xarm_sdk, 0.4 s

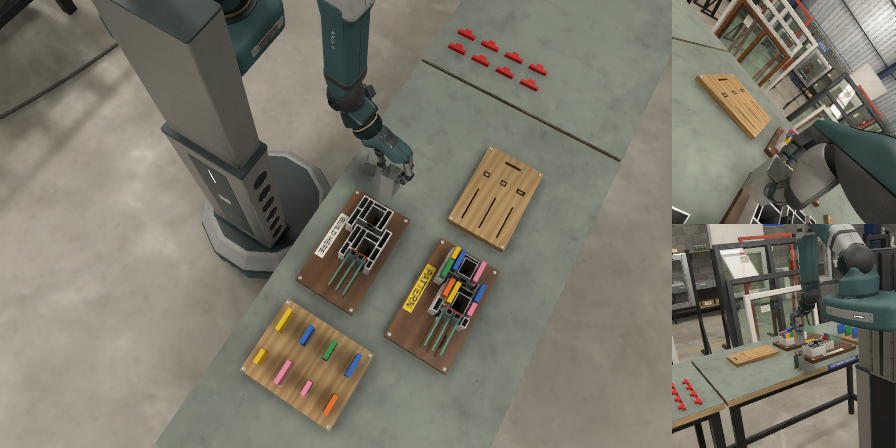R 22 -464 1015, -11 -15 -98, 2 -99 15, 28, tips 15 24 124, 21 68 126, 4 68 125. Base. Camera -451 -589 1960, 29 17 -94, 54 -84 2
arm.set_servo_cartesian([21.9, -464.1, 1014.5, 171.2, 6.5, 0.4])
arm.set_gripper_position(251)
arm.move_thumb(15.3, 24.4, 124.3)
arm.move_index(20.8, 67.5, 125.6)
arm.move_middle(3.8, 67.7, 125.4)
base.move(0.0, 0.0, 0.0)

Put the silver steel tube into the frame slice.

arm.set_servo_cartesian([21.8, -464.4, 1014.8, 171.2, 6.6, 0.2])
arm.set_gripper_position(118)
arm.move_thumb(16.7, 43.0, 119.4)
arm.move_index(20.4, 55.7, 122.2)
arm.move_middle(4.1, 61.3, 123.3)
base.move(-48.4, 0.0, 0.1)
